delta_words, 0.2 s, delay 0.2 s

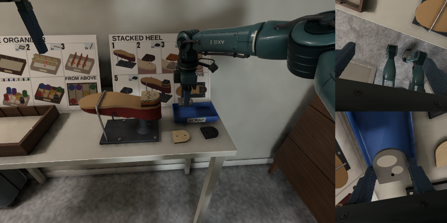R 65 327 501, 0 100 -1, 7 -1 -100, 51. L -309 87 313, 0 100 0, 98 0 19, 110. Base. Camera 404, 0 61 79, 100 0 0

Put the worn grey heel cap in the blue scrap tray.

R left 3 down 10 away 2 close 11 L right 0 B500500500
